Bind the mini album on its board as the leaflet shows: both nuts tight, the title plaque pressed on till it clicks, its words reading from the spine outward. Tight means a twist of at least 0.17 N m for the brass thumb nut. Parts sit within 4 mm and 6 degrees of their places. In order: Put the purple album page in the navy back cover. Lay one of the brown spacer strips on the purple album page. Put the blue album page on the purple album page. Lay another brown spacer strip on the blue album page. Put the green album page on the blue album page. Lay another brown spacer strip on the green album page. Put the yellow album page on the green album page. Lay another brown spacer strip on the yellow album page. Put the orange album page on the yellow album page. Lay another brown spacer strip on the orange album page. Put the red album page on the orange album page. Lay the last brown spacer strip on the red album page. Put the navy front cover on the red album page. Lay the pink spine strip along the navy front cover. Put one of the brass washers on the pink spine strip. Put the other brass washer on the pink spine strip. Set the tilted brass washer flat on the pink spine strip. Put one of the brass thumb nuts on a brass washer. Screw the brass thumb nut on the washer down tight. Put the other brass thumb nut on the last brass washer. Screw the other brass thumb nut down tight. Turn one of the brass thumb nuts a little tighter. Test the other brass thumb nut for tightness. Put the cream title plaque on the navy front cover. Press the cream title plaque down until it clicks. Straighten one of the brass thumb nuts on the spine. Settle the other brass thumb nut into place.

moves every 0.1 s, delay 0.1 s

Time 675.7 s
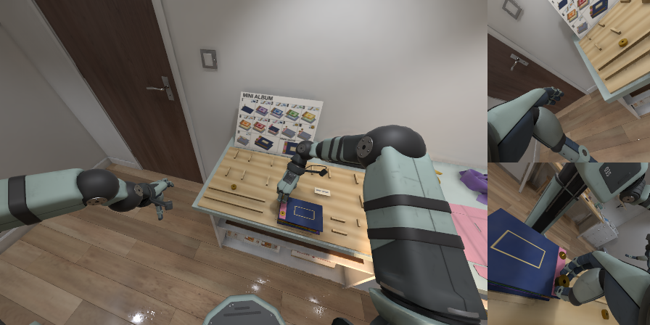C545 R542634338500600500426500433016t512524604i521553605m505553605r492535548e566545304 L434622326500600500507500400081t513525594i518396595m504395596r489395593e389542262

R500500500500552500500t503513496i498494498m500495498r500501499
R501499500500551500500t503515496i498493498m500494498
R501499500500550500500t502517495i498492498
R501500500500551500500m500493497e514483482
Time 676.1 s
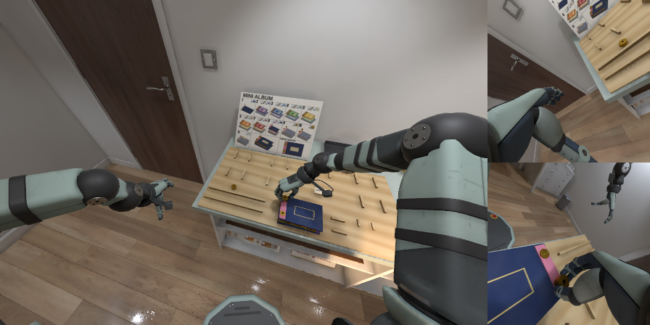C545 R542634338500600500400500496017t513524604i520553605m505553605r492536547e576535296 L434622326500600500507500400081t513525594i518396595m504395596r489395593e389542262

R501500500501552500500
R501500500501551499500
R501500500500551499500
R501500500500550500500
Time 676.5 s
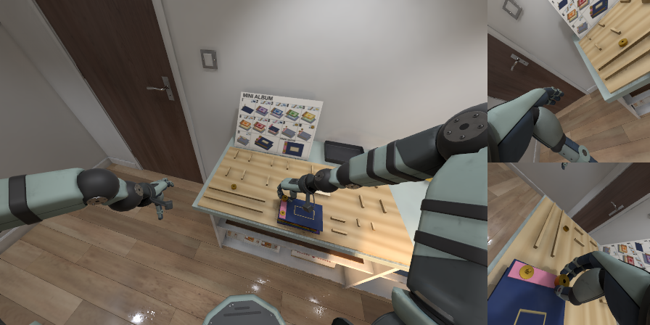C545 R542634338500600500433500575017t513525604i520554605m505554605r492536547e578527290 L434621326500600500507500400081t513525594i518396595m504395596r489395593e389542263

R501501500500547500500e471493503
R501501500500546500500e476500507
R502500500500545500500e466503510
R502501500500545499500
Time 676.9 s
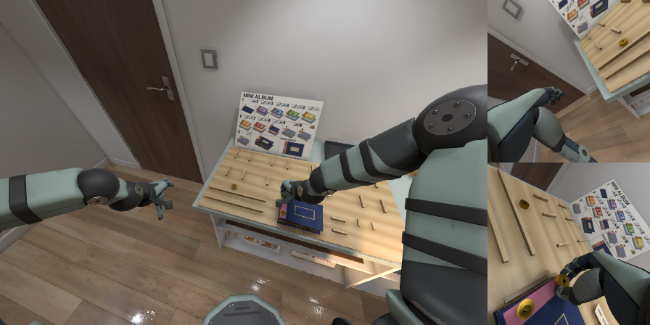C545 R542634338499600500499500600017t513524604i520554605m505553605r492536547e567523290 L435622326500600500507500400081t513525594i518396595m504395596r489395593e390542263

R502501500500547499500
R502501499500551499500
R502501499500552500500
R503501499500553500500
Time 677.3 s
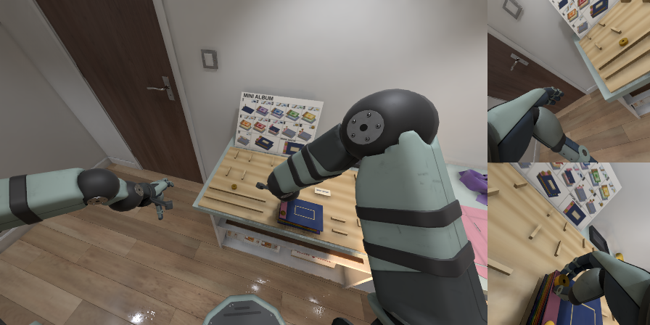C545 R543634338500600500558500581017t514524604i520554605m505553604r492536547e546526293 L435622326500600500507500400081t513525594i518396595m504395596r489395593e390542263

R503501499500552500500
R502501498499552500500
R502501498499552500500
R502501498499552500500
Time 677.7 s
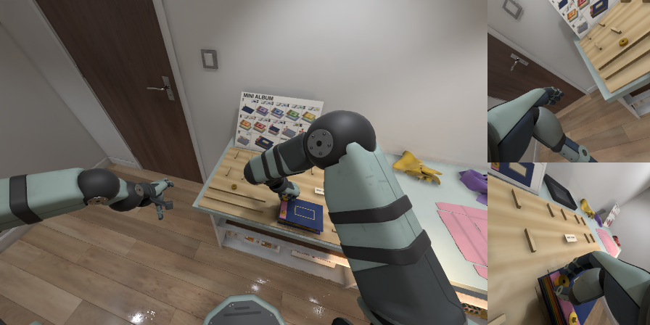C545 R543634338500600500600500506017t513524605i520553605m505553604r492536547e537535297 L435622326500600500507500400081t513525594i518396595m504395596r489395593e390542262

R502501498500552500500
R502501498500552500500e491531510
R502501498499552501500e493528508
R501501498500552501500e503526510
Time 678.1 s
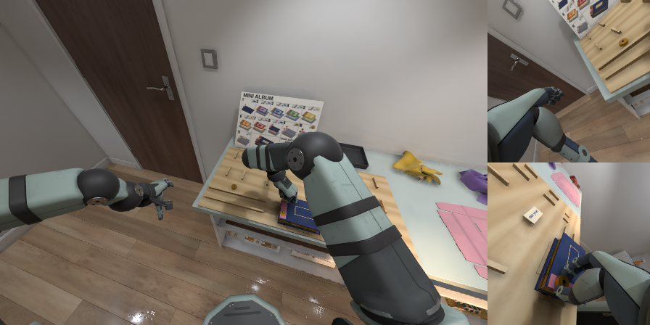C545 R543634338501600500574500433017t513524605i520553605m505553604r492536547e533547302 L435622326500600500507500400081t513525594i518396595m504395596r489395593e390542262

R501501498500551501500e515520511
R501501499499547501500e525513510
R501501499499534501500i499491497m500495498
R501500498500521501500
